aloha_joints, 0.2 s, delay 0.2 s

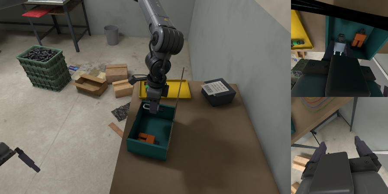R joints 12 59 -90 121 52 -47 46, 328 -234 117, 71 3 -71, 1 -100 -3, 94. L joints 62 37 -85 79 -73 -19 147, 493 238 120, 0 0 -100, 32 -95 0, 35. Torso joints 605. Base. Camera 729 -185 651, -39 59 -70, 83 56 1
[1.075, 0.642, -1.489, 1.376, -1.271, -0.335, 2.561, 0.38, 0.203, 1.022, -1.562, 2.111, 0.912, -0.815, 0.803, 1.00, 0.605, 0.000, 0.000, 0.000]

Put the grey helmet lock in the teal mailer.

[1.002, 0.559, -1.559, 1.184, -1.106, -0.320, 2.439, 0.00, 0.203, 1.024, -1.562, 2.114, 0.913, -0.816, 0.801, 1.00, 0.605, 0.000, 0.000, 0.000]
